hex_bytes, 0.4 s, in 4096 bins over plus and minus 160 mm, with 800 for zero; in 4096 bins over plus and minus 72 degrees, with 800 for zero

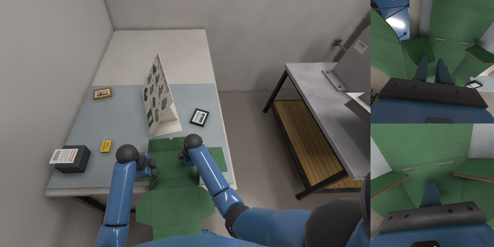R 1 845 384, -14 99 7, 10 9 -99, 0. L -145 779 310, 27 96 11, -11 -9 99, 25. Base. Camera 870, 0 80 60, 100 0 0

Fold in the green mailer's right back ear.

800800800800800800FF889F8945BF77498781A01A800800800
